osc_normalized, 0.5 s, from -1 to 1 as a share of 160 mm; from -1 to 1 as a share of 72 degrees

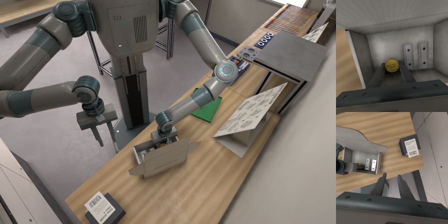R 516 -250 270, 17 0 -98, 1 -100 0, 40. L 518 6 19, 0 0 -100, 1 -100 0, 48. Base. Camera 943 -199 954, -54 28 -79, 40 91 4

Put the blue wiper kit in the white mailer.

[0.000, 0.000, 0.000, 0.000, 0.000, 0.000, 0.37, 0.000, 0.010, -0.001, 0.000, 0.000, 0.000, 0.08, 0.000, 0.000, 0.000]
